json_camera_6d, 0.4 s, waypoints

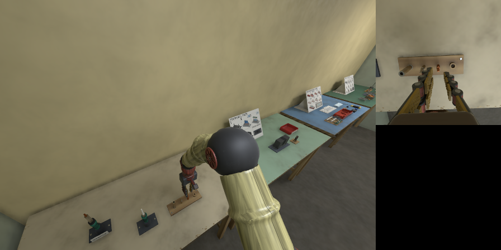R 2 411 840, 0 82 57, 87 -28 41, 26. Base. Camera 933, 0 -82 -58
{"arm": {"position": [0.002, 0.411, 0.840], "rotation": [-0.498, -0.494, 0.713, 0.867, -0.285, 0.408], "gripper": 0.026}, "base": [0.000, 0.000, 0.000]}

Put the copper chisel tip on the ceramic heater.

{"arm": {"position": [0.002, 0.469, 0.881], "rotation": [-0.498, -0.494, 0.713, 0.867, -0.285, 0.408], "gripper": 0.026}, "base": [0.000, 0.000, 0.000]}
